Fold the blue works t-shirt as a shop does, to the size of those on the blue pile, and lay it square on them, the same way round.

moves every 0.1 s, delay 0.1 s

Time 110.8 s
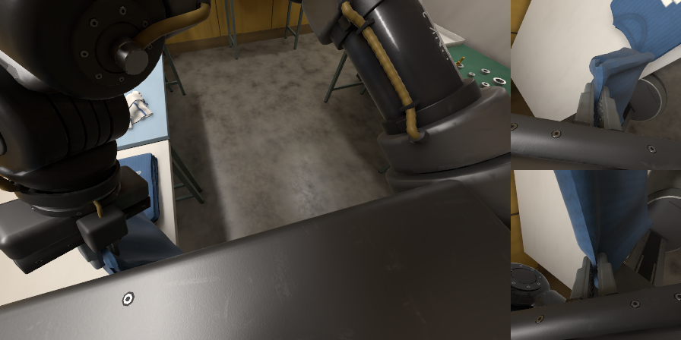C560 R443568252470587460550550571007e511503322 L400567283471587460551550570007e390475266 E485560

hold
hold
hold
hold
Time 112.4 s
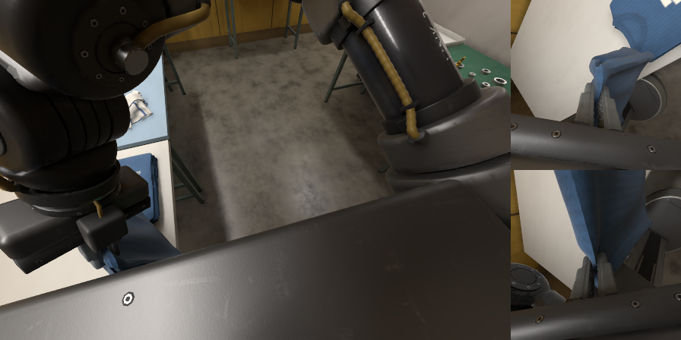C560 R443568252470587460550550570007e511503321 L400568283471587459551550570007e391475265 E485560

hold
hold
hold
hold
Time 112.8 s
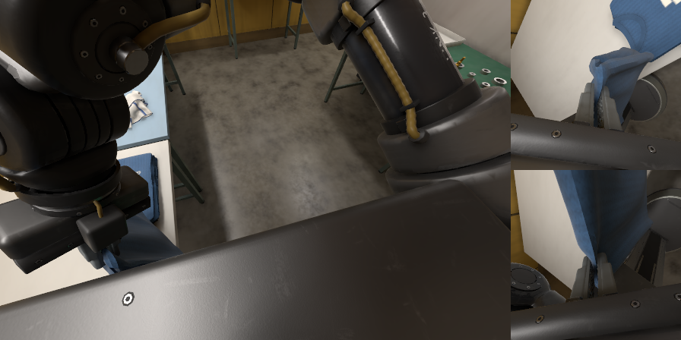C560 R443568252470587460550550570007e511503321 L400568283471587459551550570007e391475265 E485560

hold
hold
hold
hold
hold
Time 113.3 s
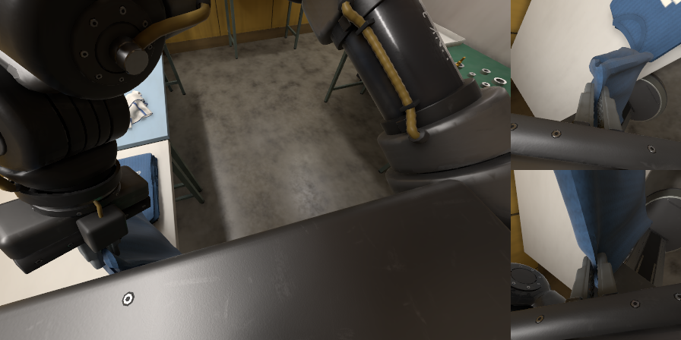C560 R443568252470587460550550570007e511503321 L400568283471587459551550570007e391475265 E485560

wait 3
B501500500
B509500500
B522500500
B536500500
B548500500
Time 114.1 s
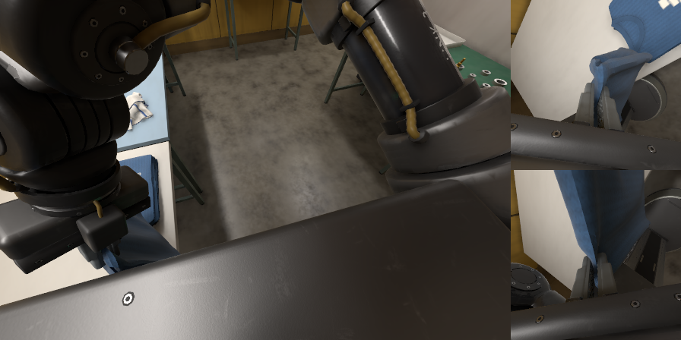C560 R443568252470587460550550571007e511503324 L400567283471587460551550571007e390475267 E485560

B556500500
B560500500
B558500500
B554500501
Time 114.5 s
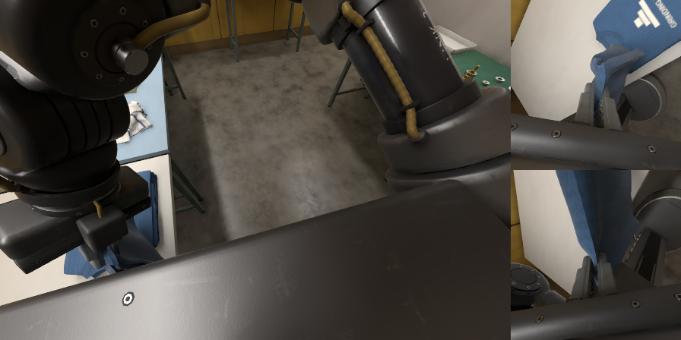C560 R443568251470587459550550570007e511503324 L400568283471587459551550570007e390475267 E485560

B546500501
B534500500
B519500500
B508500502
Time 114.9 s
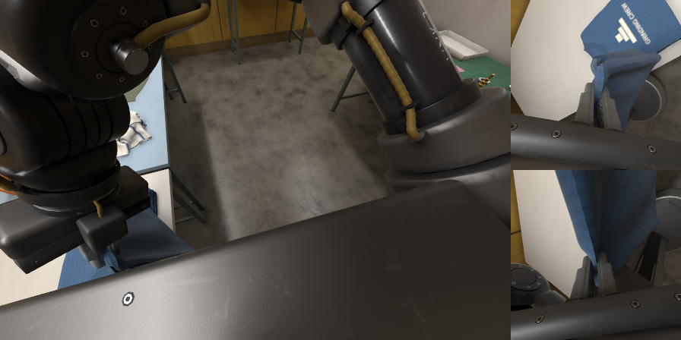C560 R443568251471586459550550570007e512503320 L400568282471586459551550570007e391475264 E485560

B503500508
B504500518
B508500529
B512500539
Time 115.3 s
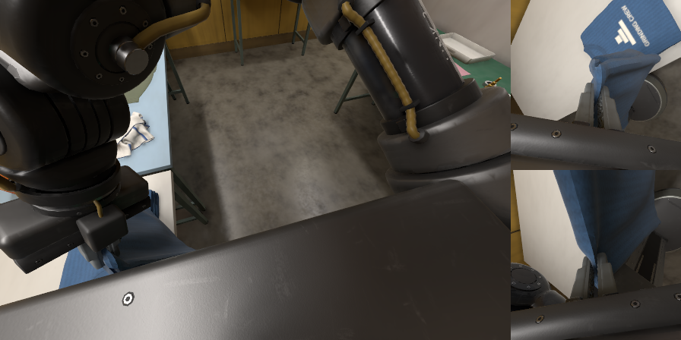C560 R443568252470587460550550571007e509503323 L400567283471587460551550570007e389475265 E485560

R497501503 L497502503 B515501549
B517501557
B519501562
B521501569
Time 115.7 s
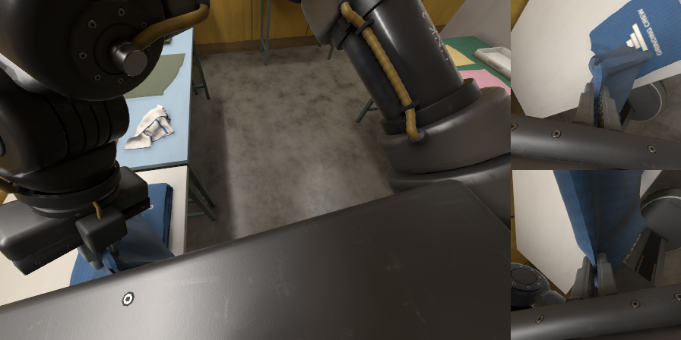C560 R443568251470587460550550570007e508503322 L400568282471587459551550570007e389475262 E485560

L500499499 B523502575
B524502579
B525502580
R499500500500499500500 L499500500500499500500 B524502578
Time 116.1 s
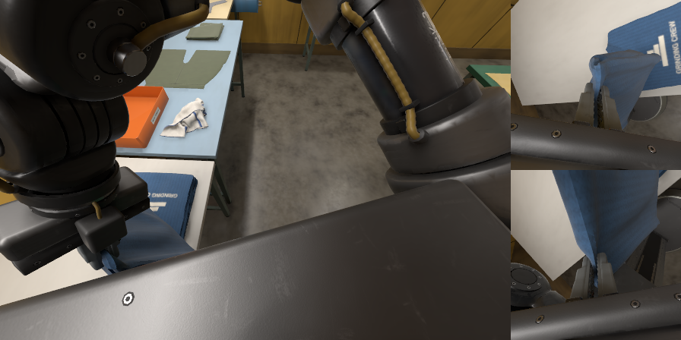C560 R443568251470587460550550570007e508503323 L400568282471587459551550570007e389475262 E485560

L500499498 B525502581
B524502578
B523502575
B521502570
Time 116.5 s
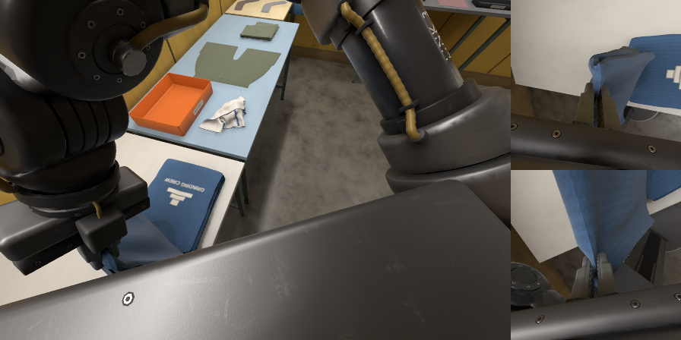C560 R443568251471587459550550571007e511503321 L400568282471587459550550570007e390475264 E485560

B520502565
B518501558
B516501551
L502499500 B513501543
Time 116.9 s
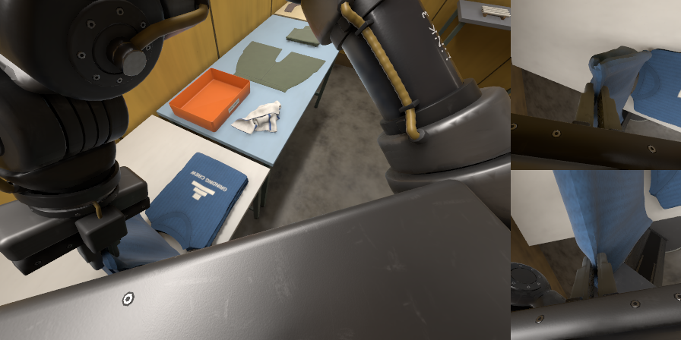C560 R443568251471587459550550571007e509503322 L400568282471587459550550570007e389475263 E485560

B510501534
B507501523
R502499500 B504501513
L502499500
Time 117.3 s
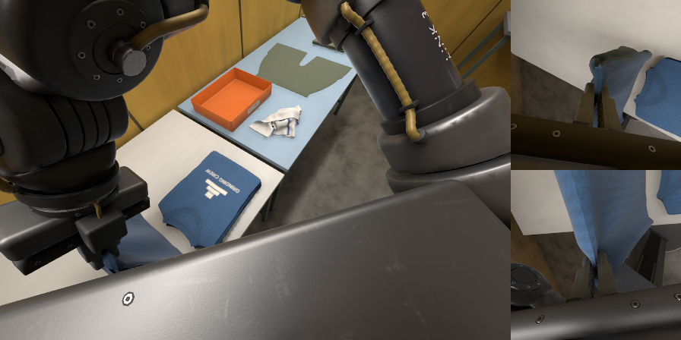C560 R443568251471587459550550571007e511503321 L400568283471587459550550570007e391475264 E485560

hold
hold
L500500500
hold
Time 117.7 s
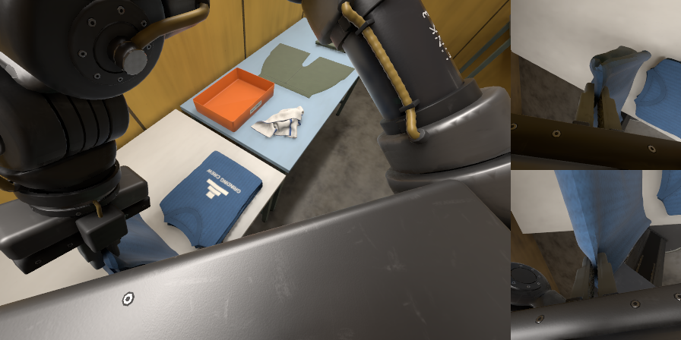C560 R443568252471587459550550571007e511503321 L400567283471587459550550570007e390475265 E485560

hold
hold
hold
B500500500
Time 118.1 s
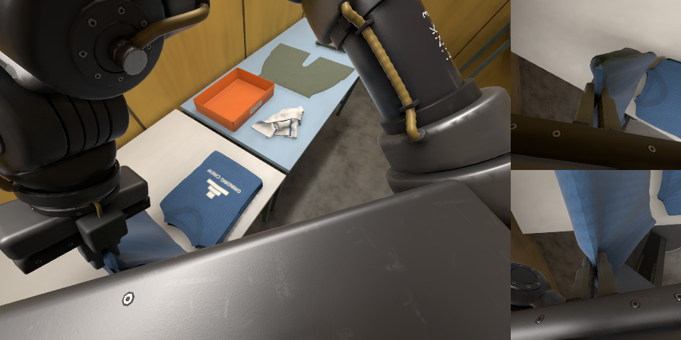C560 R443568252471587459550550571007e511503321 L400568283471587459550550570007e391475265 E485560

hold
hold
hold
hold
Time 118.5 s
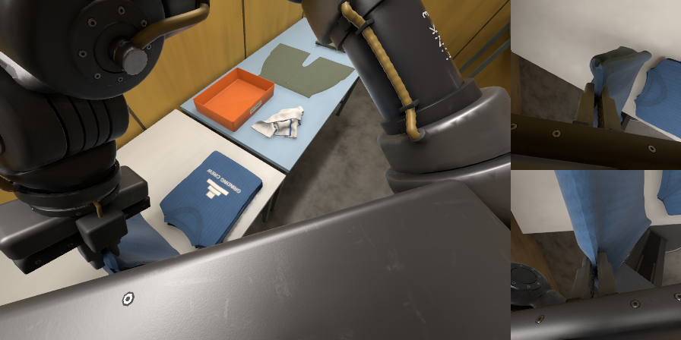C560 R443568252471587459550550571007e511503321 L400568283471587459550550570007e391475265 E485560

hold
hold
hold
hold
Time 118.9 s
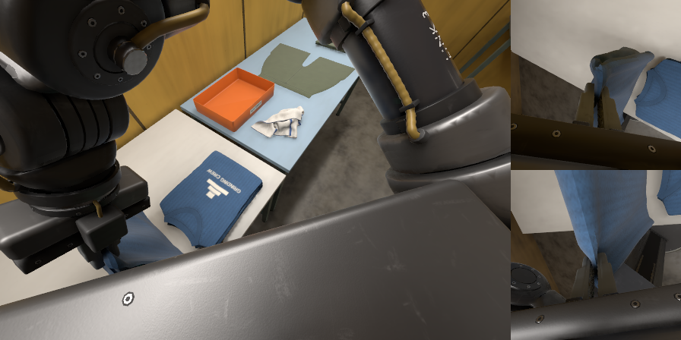C560 R443568252471587459550550571007e511503321 L400568283471587459550550570007e390475265 E485560

hold
hold
hold
hold
